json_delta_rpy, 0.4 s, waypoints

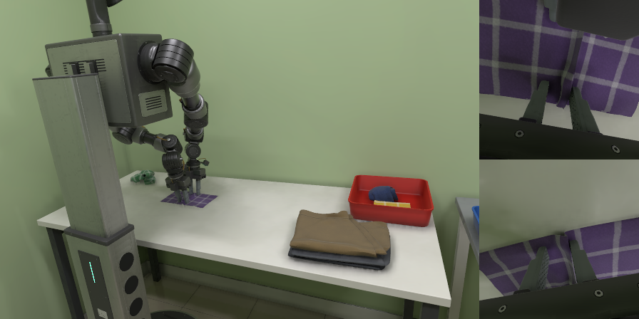R 449 30 15, -12 0 -99, 3 -100 0, 31. L 353 26 15, 17 0 -98, 0 -100 0, 30. Base. Camera -743 -928 636, 83 48 -30, 48 -87 -8

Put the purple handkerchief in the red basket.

{"right": {"position": {"x": 0.3, "y": -0.2, "z": -0.1}, "rotation": {"roll": 0.0, "pitch": 0.1, "yaw": 0.0}, "grip": 0.31}, "left": {"position": {"x": -0.1, "y": -0.1, "z": -1.5}, "rotation": {"roll": 0.0, "pitch": 0.3, "yaw": -0.5}, "grip": 0.30}, "base": {"forward": 0.1, "left": 0.0, "turn_left": -0.1}}
